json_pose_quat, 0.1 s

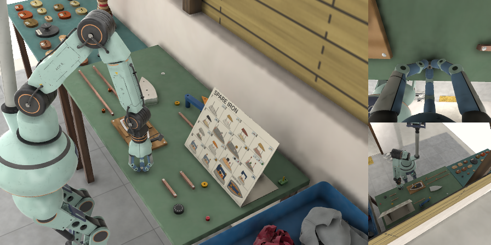R 260 -244 19, 0 0 -100, -47 -88 0, 8, tips 0 -12 147, 10 6 147, -11 6 147. Base. Camera -221 -1389 1246, 39 67 -63, 86 -51 0
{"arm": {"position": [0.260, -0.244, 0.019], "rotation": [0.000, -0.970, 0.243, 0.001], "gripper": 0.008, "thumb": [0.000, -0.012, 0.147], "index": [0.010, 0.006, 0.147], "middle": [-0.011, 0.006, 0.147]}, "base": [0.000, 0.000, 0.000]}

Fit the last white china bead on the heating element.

{"arm": {"rotation": [0.000, -0.970, 0.244, 0.001], "gripper": 0.000, "thumb": [0.000, -0.007, 0.143], "index": [0.002, 0.001, 0.142], "middle": [-0.003, 0.002, 0.142]}}
